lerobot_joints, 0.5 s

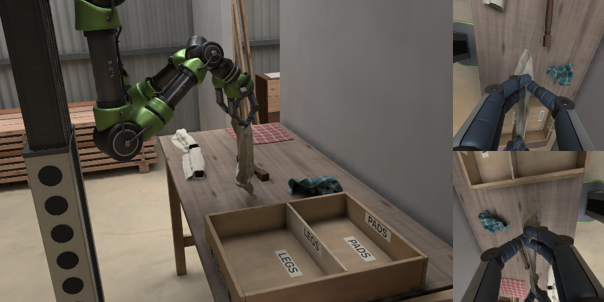R joints -23 -6 133 -18 -80 -161, 458 -109 318, 17 0 -99, -99 2 -17, 0, tips 0 -4 144, 12 2 144, -12 2 145. L joints -33 -2 129 -26 -83 -152, 460 51 318, 18 1 -98, 98 4 18, 0, tips 0 5 146, 12 -4 147, -12 -4 147. Torso joints 837. Base. Camera 96 -1283 685, 23 91 -35, 96 -26 -4
{"right_j1.pos": -22.9, "right_j2.pos": -6.5, "right_j3.pos": 133.2, "right_j4.pos": -18.3, "right_j5.pos": -80.0, "right_j6.pos": -160.7, "right_grip.pos": 0, "right_thumb_x.pos": 0.0, "right_thumb_y.pos": -4.1, "right_thumb_z.pos": 143.8, "right_index_x.pos": 11.5, "right_index_y.pos": 2.3, "right_index_z.pos": 144.4, "right_middle_x.pos": -11.5, "right_middle_y.pos": 1.9, "right_middle_z.pos": 145.2, "left_j1.pos": -32.9, "left_j2.pos": -2.3, "left_j3.pos": 128.7, "left_j4.pos": -26.5, "left_j5.pos": -82.8, "left_j6.pos": -152.1, "left_grip.pos": 0, "left_thumb_x.pos": 0.0, "left_thumb_y.pos": 5.2, "left_thumb_z.pos": 146.0, "left_index_x.pos": 11.5, "left_index_y.pos": -4.1, "left_index_z.pos": 147.4, "left_middle_x.pos": -11.5, "left_middle_y.pos": -4.2, "left_middle_z.pos": 147.2, "t1.pos": 836.7, "forward.pos": 0.0, "left.pos": 0.0, "turn_left.pos": 0.0}

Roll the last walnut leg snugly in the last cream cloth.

{"right_j1.pos": -22.9, "right_j2.pos": -6.5, "right_j3.pos": 133.2, "right_j4.pos": -18.3, "right_j5.pos": -80.0, "right_j6.pos": -160.7, "right_grip.pos": 0, "right_thumb_x.pos": 0.0, "right_thumb_y.pos": 19.6, "right_thumb_z.pos": 127.2, "right_index_x.pos": 11.5, "right_index_y.pos": -14.8, "right_index_z.pos": 135.3, "right_middle_x.pos": -11.5, "right_middle_y.pos": -17.6, "right_middle_z.pos": 134.1, "left_j1.pos": -32.9, "left_j2.pos": -2.3, "left_j3.pos": 128.7, "left_j4.pos": -26.4, "left_j5.pos": -82.8, "left_j6.pos": -152.1, "left_grip.pos": 0, "left_thumb_x.pos": 0.0, "left_thumb_y.pos": -5.1, "left_thumb_z.pos": 141.6, "left_index_x.pos": 11.5, "left_index_y.pos": 4.6, "left_index_z.pos": 143.8, "left_middle_x.pos": -11.5, "left_middle_y.pos": 5.1, "left_middle_z.pos": 143.5, "t1.pos": 836.7, "forward.pos": 0.0, "left.pos": 0.0, "turn_left.pos": 0.0}
